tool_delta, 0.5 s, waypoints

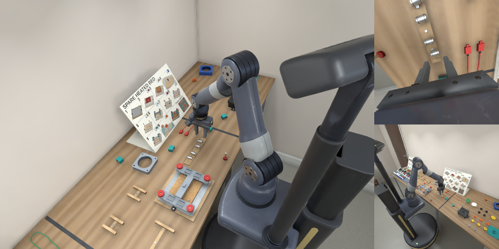R 19 874 827, -1 100 1, -87 -1 48, 37. Base. Camera 1753, -4 70 72, 100 6 0

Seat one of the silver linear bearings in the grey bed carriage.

R512498528500500499500
